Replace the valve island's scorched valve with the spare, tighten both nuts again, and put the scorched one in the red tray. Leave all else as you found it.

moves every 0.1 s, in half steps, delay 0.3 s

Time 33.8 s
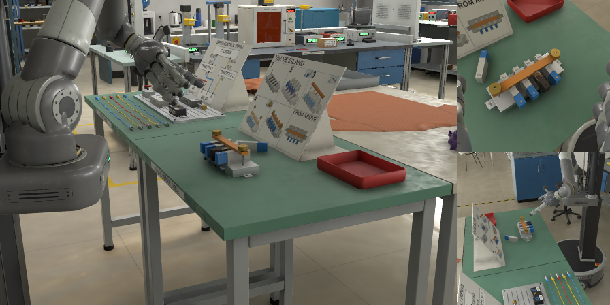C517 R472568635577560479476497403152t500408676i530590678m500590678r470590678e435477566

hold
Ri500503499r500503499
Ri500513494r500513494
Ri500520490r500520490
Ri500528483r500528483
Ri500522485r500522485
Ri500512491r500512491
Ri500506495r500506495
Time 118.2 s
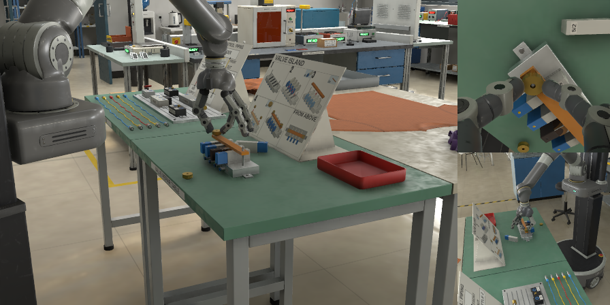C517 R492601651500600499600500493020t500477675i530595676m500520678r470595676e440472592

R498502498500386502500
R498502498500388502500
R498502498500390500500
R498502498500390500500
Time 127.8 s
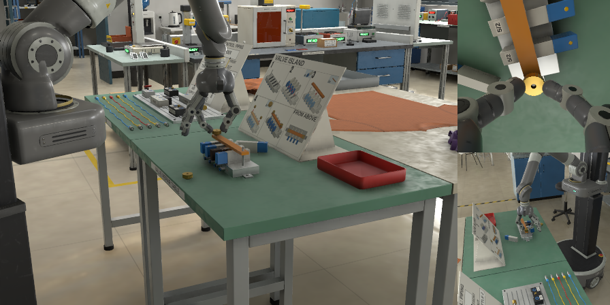C517 R492600651500600501409501458019t500478675i530597675m500520677r470598674e469475573

R502502498500478502500t500499500i500497501m500501500
R500502500t500497500m500502500
Rt500496500m500503500
Rt500494500i500506498m500505500r500505497
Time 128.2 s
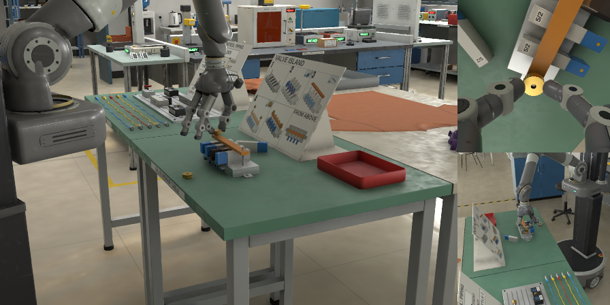C517 R492600651500600501430500428022t500477675i530596675m500522678r470598675e475479569

Ri500514493m500505500r500515491
Ri500517490r500516490
R500500500500502500500i500516490r500518488
R500500500500534500500t500499500i500515490r500513490
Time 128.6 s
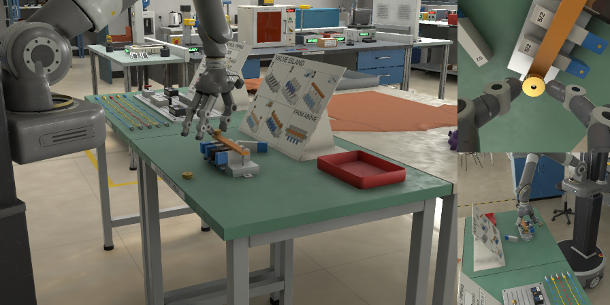C517 R492600651500600501430500429031t500472675i530601673m500526678r470603672e475479569

R500500500500576500500t500499501i500511491r500509493e470482521
R500500500500598500500i500507494r500505496
R498498502500604498500
R500500498498606500500r500501499
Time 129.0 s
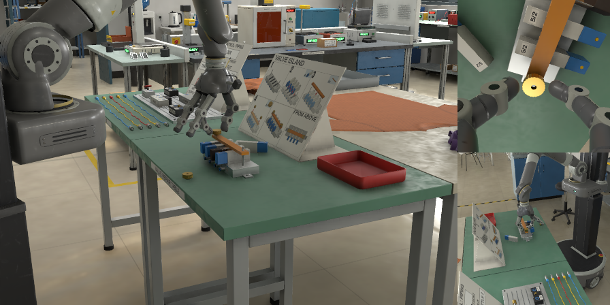C517 R492601651500600501408500460034t500470676i530621660m500528678r470623659e472477571

R500498498500606500500i500501499
R500500500500606500500
R500500500500606500500r500503497
R500500500500606500500
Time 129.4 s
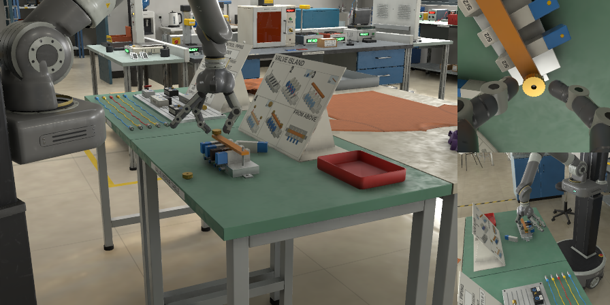C517 R492601651500600500405500530035t500470676i530624657m500528678r470623659e465474575

R500500500500606500500
R500500500500608500500
R500498500500610500500
R500498500500610500500
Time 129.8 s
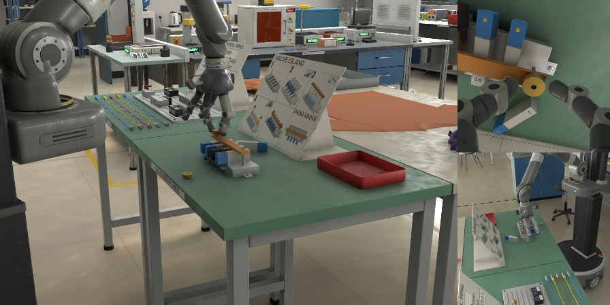C517 R492601651500600500467500594035t500470676i530625657m500528678r470622659e459472579

R500500500500610500500
R500500498500610500500
R500500500500610500500
R500500500500610500500
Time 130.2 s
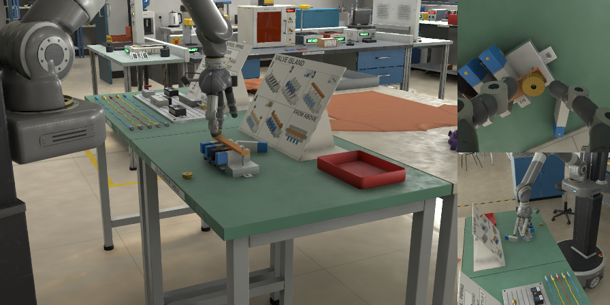C517 R492601651500600500550500587035t500470676i530625657m500528678r470623659e452471584

R500500500500612500500
R500500498500614500500
R498500498500616500500
R498500500500614500500
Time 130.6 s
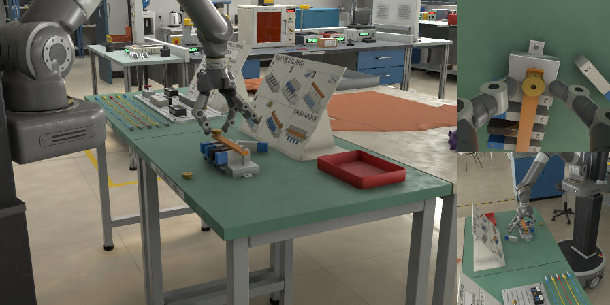C517 R492601651500600500596500529035t500470676i530625657m500528678r470623659e445471588

R500500500500614500500
R500500500500616500500
R500502500498616500500
R500502500498616500500
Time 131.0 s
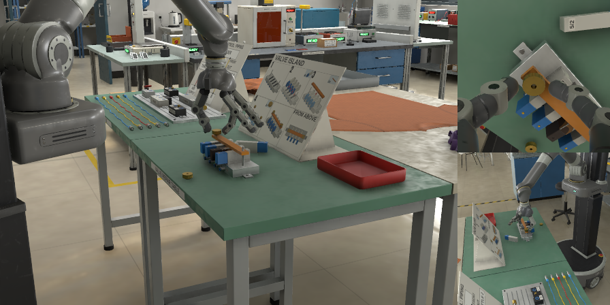C517 R492600651499600500582501443035t500470676i530625657m500528678r470623659e438473593

R500500502500614498500
R500500500500614498500
R500500500500616500500
R500500500500616500500
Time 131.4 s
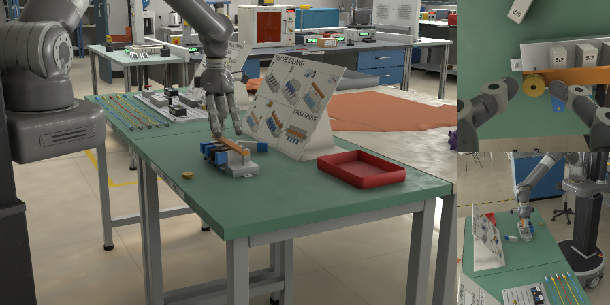C517 R492601651499600501496501400035t500470676i530625657m500528678r470623659e429476599

R500500500498616500500
R500500498498616500500
R500502500500592500500t500509500m500492501r500502498
R500500500500548500500t500513500m500489501
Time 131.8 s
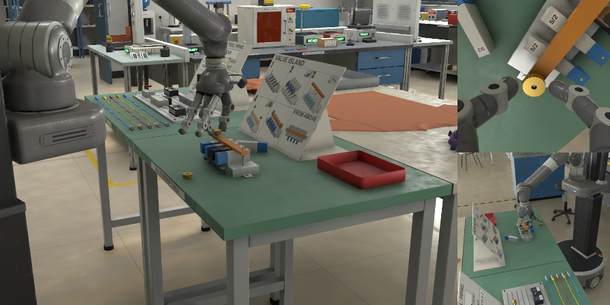C517 R492601651500600500419500441035t500470676i530625657m500528678r470623659e420482604

R500500498500518500500m500488500e487512508
R500500498t500502499i500499501m500498498
Rt500504497i500495505m500492495r500499500
Rt500508495i500493506m500486493r500496504
